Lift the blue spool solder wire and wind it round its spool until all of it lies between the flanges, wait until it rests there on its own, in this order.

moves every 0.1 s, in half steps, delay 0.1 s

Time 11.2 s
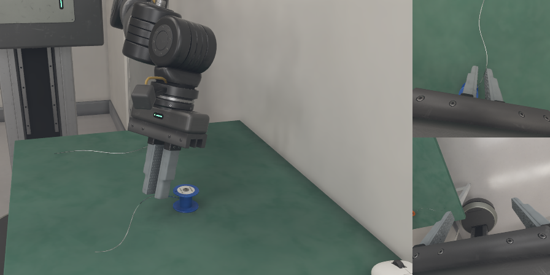C522 R388529418500600500406500467110e344462463 L485585404484595475420502560014e468529489

L504480505
L499484504
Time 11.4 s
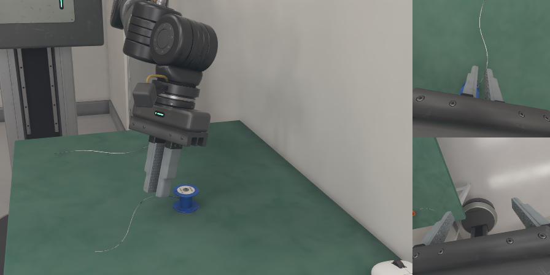C522 R388529418500600500406500467110e345462463 L485584404484595475420502560014e468529489

L501490503
hold
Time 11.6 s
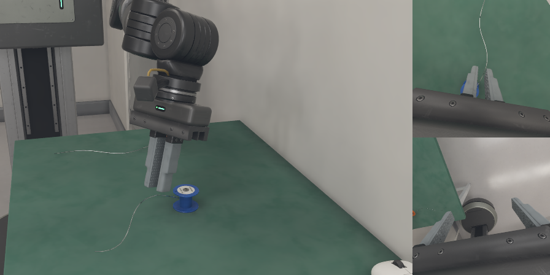C522 R388529418500600500406500467110e345462463 L485582404484595475420502560014e467529489

L502498501
hold
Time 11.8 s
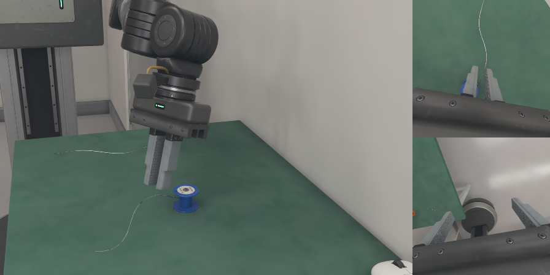C522 R388529418500600500406500467110e345462463 L485582405484595475420502560014e467529489

hold
L499500528502502494500
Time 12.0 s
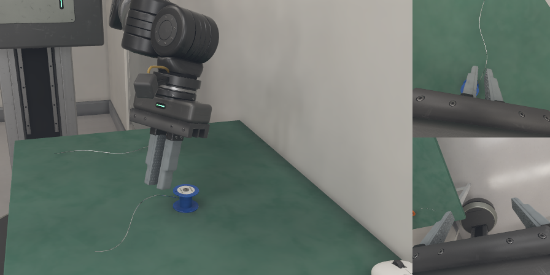C522 R388529418500600500406500467110e345462463 L485582405484595475420502560014e467529489

L497502555503506488486e472590513
L498510568503510485500
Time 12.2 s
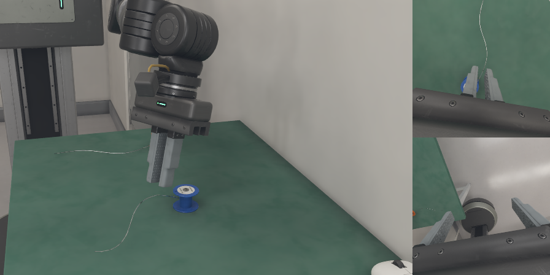C522 R388529418500600500406500467110e345462463 L486582408486596475420504560014e466531489

L508518560504512486500
L515538543504512486500
